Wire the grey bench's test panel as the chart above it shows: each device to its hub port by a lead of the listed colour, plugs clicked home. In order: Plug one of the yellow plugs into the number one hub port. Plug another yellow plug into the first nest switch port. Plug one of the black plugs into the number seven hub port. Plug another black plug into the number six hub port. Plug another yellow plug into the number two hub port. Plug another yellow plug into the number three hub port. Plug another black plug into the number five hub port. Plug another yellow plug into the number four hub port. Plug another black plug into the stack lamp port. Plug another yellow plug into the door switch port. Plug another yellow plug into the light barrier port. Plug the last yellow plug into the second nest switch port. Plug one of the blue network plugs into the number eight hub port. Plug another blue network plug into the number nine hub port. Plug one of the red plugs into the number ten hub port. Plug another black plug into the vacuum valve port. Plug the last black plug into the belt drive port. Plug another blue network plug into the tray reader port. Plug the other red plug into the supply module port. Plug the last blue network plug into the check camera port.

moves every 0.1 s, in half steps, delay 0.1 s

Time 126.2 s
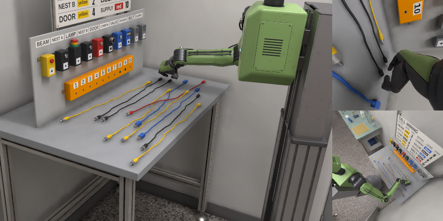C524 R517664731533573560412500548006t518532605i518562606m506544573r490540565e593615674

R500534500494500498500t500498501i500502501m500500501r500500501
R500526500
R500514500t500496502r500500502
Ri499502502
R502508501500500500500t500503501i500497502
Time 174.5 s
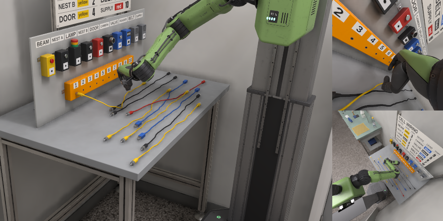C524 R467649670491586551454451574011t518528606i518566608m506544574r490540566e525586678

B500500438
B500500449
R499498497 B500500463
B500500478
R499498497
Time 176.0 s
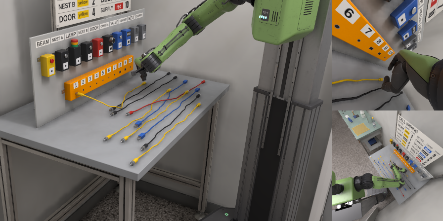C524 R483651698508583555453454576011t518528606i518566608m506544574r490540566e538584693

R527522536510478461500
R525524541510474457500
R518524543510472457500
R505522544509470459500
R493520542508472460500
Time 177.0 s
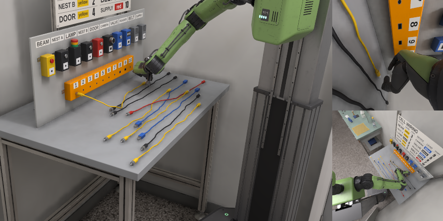C524 R484660716526565572412486544011t518528606i518566608m506544574r490540566e540580698

hold
hold
hold
R500510500496500500500t500502499i500498499
R501522498492500499500t500505498i501495498m500500498r500500498
R501532498491500497500t500502499i500498499m500499500r499500500
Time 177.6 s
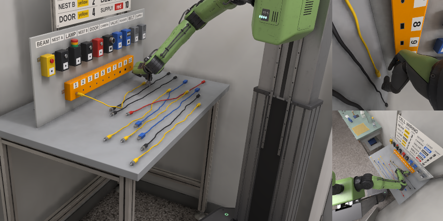C524 R484661716525566571411487544010t518529606i518565608m506544574r490540566e541581697

R501538498491500495500t501505498i501495498m500500498r500500498
R500532500491500495500t500499501i500501501m500500501r500500501
R500524500
R500512500496500499500
Rt500498501r500500501
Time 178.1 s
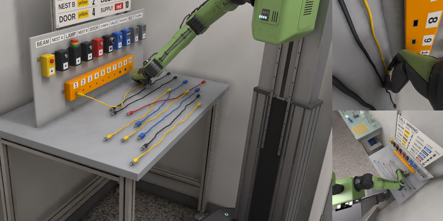C524 R484669716528569566411493545006t516532605i518563607m506544574r490540566e542585695

Rt501502501i500496500
Rt501503501
Rt502503501
Rt502503501i501495500
hold
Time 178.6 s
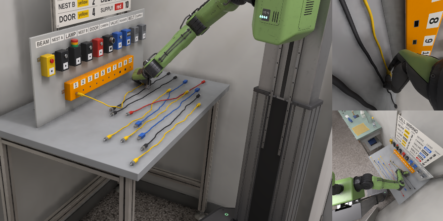C524 R484669715528570566411493545004t515534606i518562608m506544574r490540566e542585695

Rt502501500i500498500
Rt502504497i501493497m500500499r500500499
Rt503512493i502487493m500500497r500500497
Rt504517490i504482490
Rm500500497r500500497
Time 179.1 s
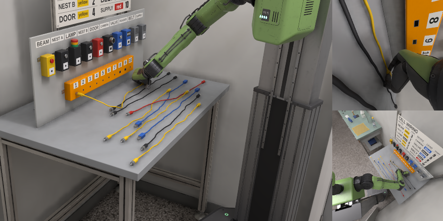C524 R484669716527570566411493545002t516536605i518561607m506544572r490540564e542585695

Rm500500497r500500497
Rm500500497
Rm500500497r500500497
Rm500500497r500501497
hold
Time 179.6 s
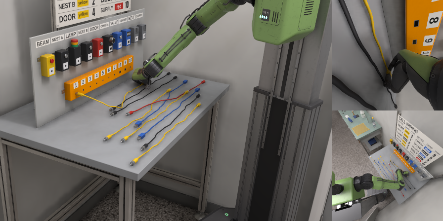C524 R484669715527570566411493545001t516536605i518561607m507544567r490541559e542585695

R501498503502500501500m500500497r500501497
R504484501503500503500
R508466496507500505500
R516452487512496502500t503514492i503485492m500501498r500501499
R519442466515492495500t502510495i502489495m500501498r500501499
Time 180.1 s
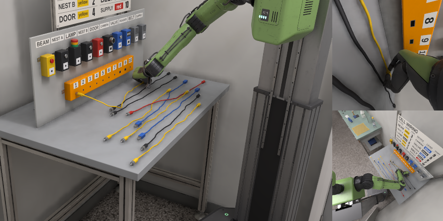C524 R484664715526568568411489544002t517535606i518560608m507544564r490542556e542581698

R518432440519486484500t501509495i502490495r500501499
R506428419520480475500t501511494i502489494m500501499r500501499
R489424404517476470500t501513493i502487493r500501500
R474426399514476469500t502515491i503486491
R463432397509476469500t502517490i504484490m500500501
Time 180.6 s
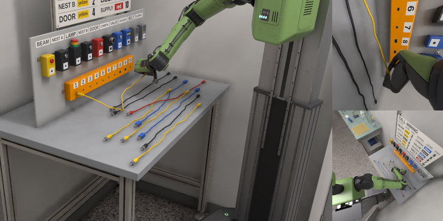C524 R485646697523553582404500527002t518535606i518560608m507545562r490543555e536577697

R457442397505474470500t502518489i504482489
R453448397498474471500t502517490i504484490
R452456399494472475500t501515491i503485491
R450460398492470476500t501511494i502489494m500500499r500500499
R450464398492468476500t501509495i502491495
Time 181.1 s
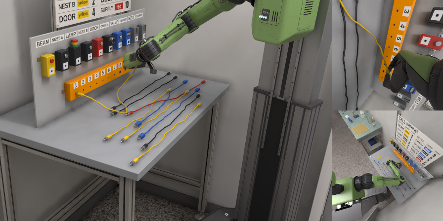C524 R472631669514548586404526501002t518535606i519559608m506545563r490544555e529586686

R448468398490466475500t501508495i501492495
R446472397489464477500t501509495i502491495r500500501
R446474397491462478500t501511494i502489494m500500501
R446476397491460478500t501513493i502488493
R446478397492456480500t502515491i503486491
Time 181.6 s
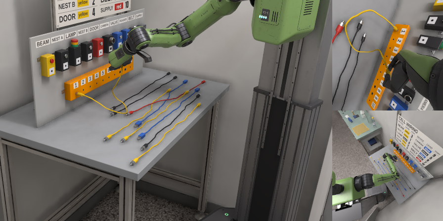C524 R457624643498555584416545469003t518535606i518559608m506545563r490544556e522597666

R447480395494454481500t502517490i504484490
R446482397498452482500t502519488i504483489
R446482399500452483500
R443484400502450484500
R438484407505450487500
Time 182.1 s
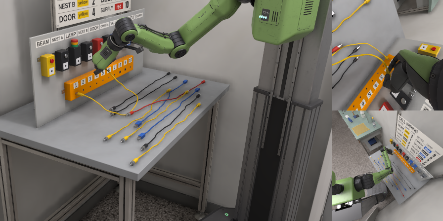C524 R443620619476558578441555441003t518535606i518559608m506545563r490544556e515599641

R435486421506454489500
R435488440507462494500
R440492467506474496500
R448496489505484498500
R463498503
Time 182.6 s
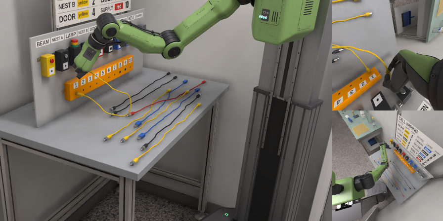C524 R426617604457557570467562429003t518535606i518559608m506545563r490544556e508592625

R478500509
Rt501517489i503484490
R497500501t501513492i503488493m500500499r500500499
Rt500508496i501492496
R500500500500500500500
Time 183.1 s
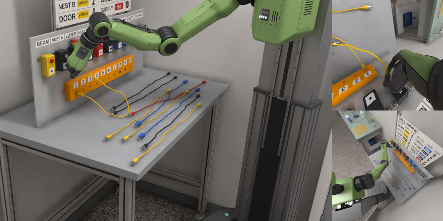C524 R422617605456556570468563429002t517536605i521559608m506545562r490544555e507591625

hold
Rt502508496
hold
hold
R497498501
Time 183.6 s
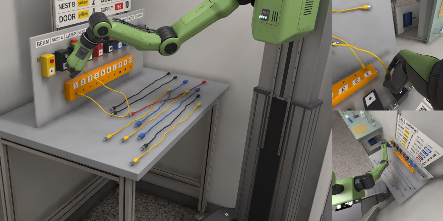C524 R422617605456556570468563429003t517535606i518559608m507545562r490544555e507591625

R495496502501502498500
R492496504
R493498502501500498500
R492500504
R492500504
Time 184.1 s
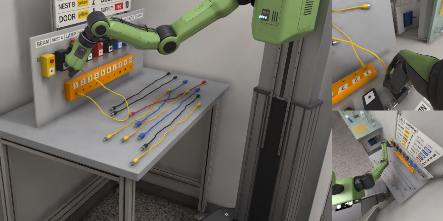C524 R420616606457556570469564430003t517535606i518559608m507545562r490544555e505589624

R492500504
R493500502
Rt501509495i502491495m500500501r500500501
Rt501511494i502489494
R497500503t501513493i503487492
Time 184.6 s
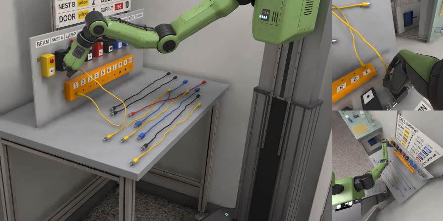C524 R419616606457556570469564430003t518535606i518559608m506545562r490544555e505588624

Rt501515492i503486491
Rt501517491i502484490
Rt502518489i501483489
R497500501
R494500504
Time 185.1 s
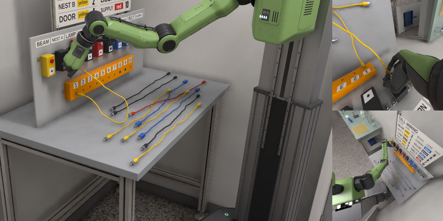C524 R419616606457556570468564430002t517535606i519559608m506545563r490544556e505588624

R491498507501500498500
R490496511
R488496510
R486498514
R486498514
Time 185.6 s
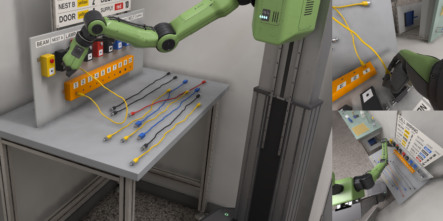C524 R418616606457556571469565430003t519535606i519559608m506545563r490544556e504587623

R486498516502502501500
R486498516
R486498514
R490498509499500502500
R493500506
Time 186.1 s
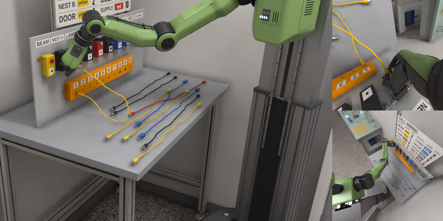C524 R417616607457556571469565431002t519535605i518560608m506545563r490544556e503586624

R497502503
R497500503
R497500501t500517491i504482488
hold
hold
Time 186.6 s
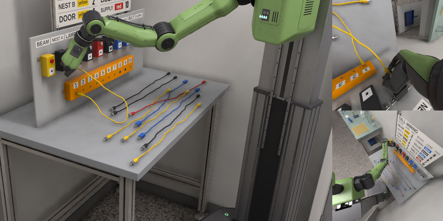C524 R417616607457556571469565430002t519536605i518560608m506545563r490544556e504586624

hold
hold
R497500503496508499500
R495500502493514495500
R492500504
R492498505498504499500
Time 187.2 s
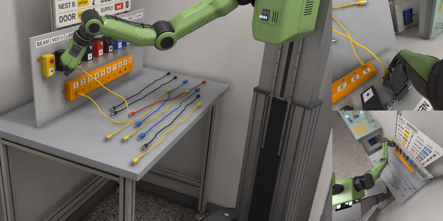C524 R417616607463559572466563430002t519536606i518560608m506545563r490544556e502584622

R490498509
R488498510
R485498512
R482498515
R482500515500502500500
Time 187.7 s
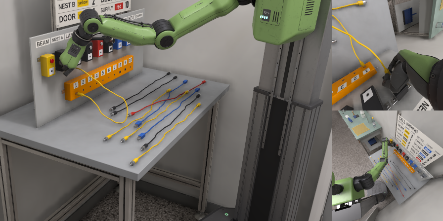C524 R416616608462559572466563430002t519535606i518560608m506545563r490544556e502584622

hold
R495500509
R496500505
R496502505
Rt499517490i504481488
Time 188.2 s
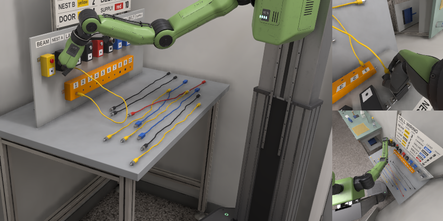C524 R415616608463559572466563430002t519535606i518560608m506545563r490544556e502583622

R496502505
R497502503500500500500
Rt499513493i503485492
Rt500505498i501495498
Rt500499500i500501500
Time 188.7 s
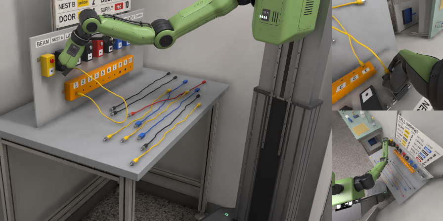C524 R415616608463559571466563430002t519535606i518560608m506545563r490544556e502583622

Rt500497501i500502500
hold
hold
R501498498t500500499
R509490488497500501500t500500499
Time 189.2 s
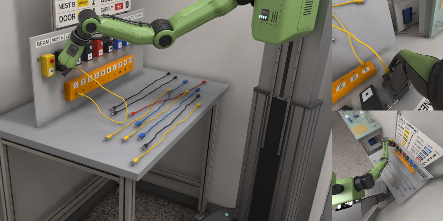C524 R415616608463559572466563430006t519533607i518562608m506545563r490544556e502583622

R519484477
R531480469492504504500m500500501r500499501
R539478463489510507500i500501500m500499505r500498505
R547484466481518512500t499499500m500498507r500497507
R550492474474528518500t499496501i500504500m500498508r500498507
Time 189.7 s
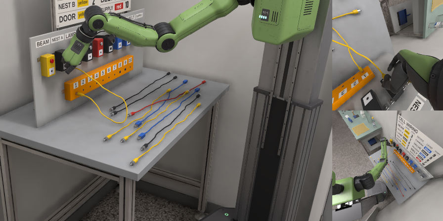C524 R423612600464563568458555427006t519533606i518563608m506544567r490541560e505588622

R552498481467534520500m500500506r500499505
R552500487465536521500i499502500m500500504r500500503
R550502491463536520500
R548504496461534518500t499499500r500500501
R544506501462534516500
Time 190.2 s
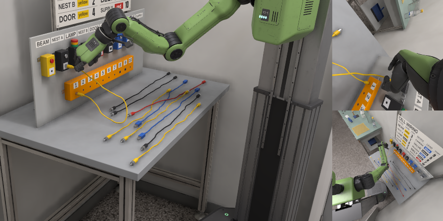C524 R436612596470577556429521433011t518529607i517566608m506543574r490540566e514599632

R543508510460534515500
R539508515461534513500
R538510518464534510500
R535512521465534508500
R534512523465534508500
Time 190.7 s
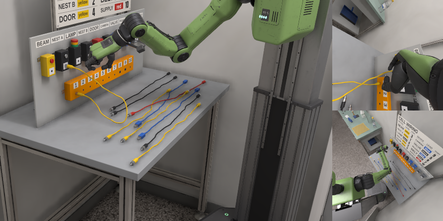C524 R446615599474589537411493455011t517528607i517566608m506543574r490540566e521603647

R533512525465532508500
R535514528466532506500
R534514530468530505500
R534514530468530505500
R532514529468530505500
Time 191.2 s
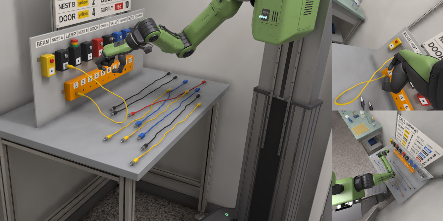C524 R455619606475596516404477485011t517528607i517566608m506543574r490540566e526601663

R531514531469530503500
R531514531470528502500
R533514531470528502500
R533514531470528502500
R533516531472526500500
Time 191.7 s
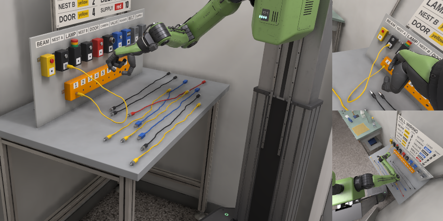C524 R464623614473596493405475520011t517528607i517566608m506543574r490540566e530594679

R534516530472526500500
R534516530473526498500
R534514530473526498500
R534514530473526498500
R532514529475526497500
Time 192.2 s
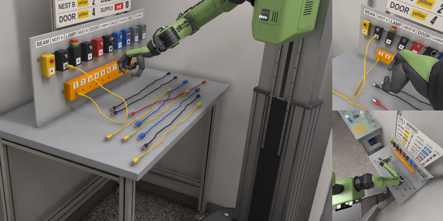C524 R472626620471593478412482543011t517528607i517566608m506543574r490540566e531582691

R529514526477524498500
R526512522482520498500
R522510517485516499500
R517508513490512498500
R512504509492508499500
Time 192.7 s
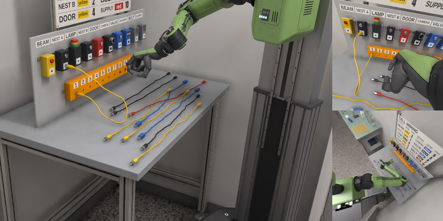C524 R478628625468589469420492559011t517528607i517566608m506543574r490540566e531574696

hold
R502502501
hold
hold
hold
R501506498e503510499
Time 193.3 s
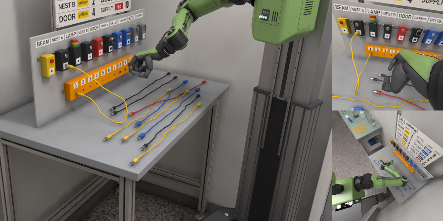C524 R479629626467589468421493561011t517528607i517566608m506543574r490540566e531573696

R501520498e503522499
R500534500e500536500
R500546500e503546499
R502556501e507556498
R503558499e509558499
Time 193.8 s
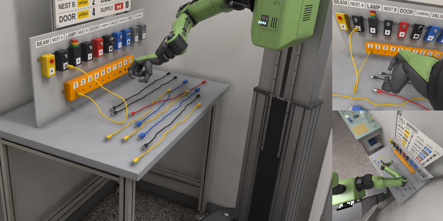C524 R478637626468589468421493561011t517528607i517566608m506543574r490540566e531582696

R503554499e506554500
R501550498e503550499
R500550500e503550499
R500550500e503550499
R502548501e502548501
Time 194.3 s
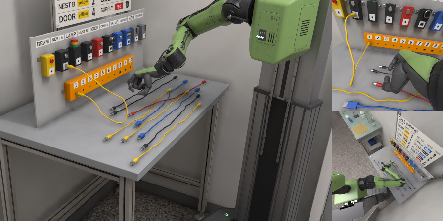C524 R478650626468589468421494561011t517528607i517566608m506543574r490540566e532596696

R503548499e500546500
R503548499e500548500
R501544498e498544499
R500534500e494536500
R500518500e494520500
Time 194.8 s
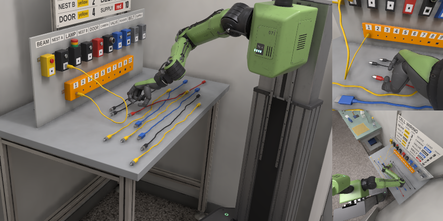C524 R478662626468589468421493561011t517528607i517566608m506543574r490540566e531607696

R503506499
hold
hold
hold
R494506493498496499500t500501500
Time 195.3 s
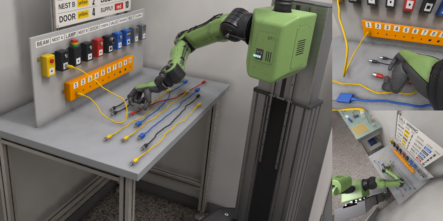C524 R479663626467589468421493561011t517528607i517566608m506543574r490540566e531608696

R490512486496492499500t501504499i501497499
R486522480494492498500t500502500i500498500
R485528477492492497500t501504498i501496498r500500499
R487528483492496497500t500499500i499500500r500500501
R495524492497498497500t500499500i500500501
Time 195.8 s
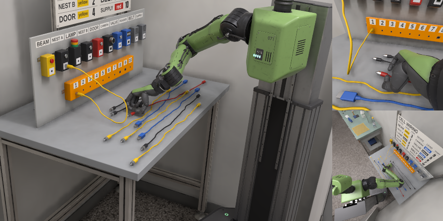C524 R476668621471588462417497556006t518532606i518563607m507543574r490540565e535615694

R499514497i500501501r500500501
R500506500
Rt499503501i500496500
Ri500496501
Ri500496501
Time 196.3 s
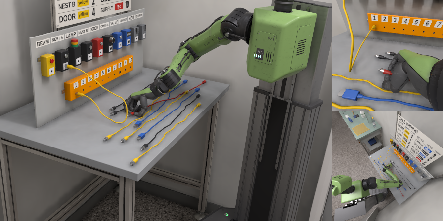C524 R476670620472588461417498556005t518533605i518562607m507543574r490540567e536617694

Rt499502501i500501501
Rt499501500i500497499r500500499
Rt500509496i502490495m500500498r500500497
Rt501515492i503484491m500500497
Rt501517491i503483491m500500497r500500497
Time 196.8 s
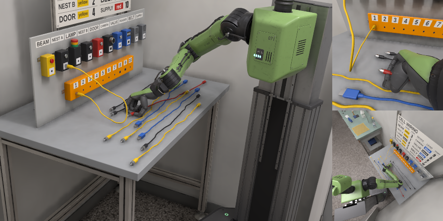C524 R476670620472588461417499556001t518535605i519559606m507543572r490540564e536617693

R497504503500500500500i503484491m500500497r500500497
Rm500500497r500500497
Rm500500497r500500497
R497506503m500500497r500500497
hold
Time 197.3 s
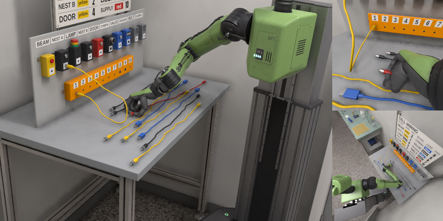C524 R476670620472588461417499555000t518536605i518559607m507543567r490540560e536617694

Rm500500497r500501497
R497504503
R497494503502502501500
R497480503503502503500m500501498r500501499
R501458496504498506500t502515492i503485491
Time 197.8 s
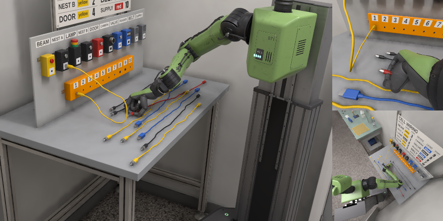C524 R476669621472588462417498556000t518536605i518559607m507543564r490541557e535616694

R511442487505494508500t501511494i502489494m500501498r500501499
R529440472506486507500t501506497i502493496m500501498r500501499
R548450458504480501500m500501499r500501499
R562486459498482493500
R565526469495486485500t501508496i501492496m500500501
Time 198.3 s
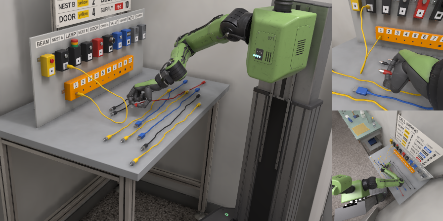C524 R484657613474588461411494546002t518535605i520558607m507545562r490543555e534616693

R551552483494492483500
R531558492495496485500t501507497i500493497
R514548497495500490500
R505536498496500492500i501493496
R503520499
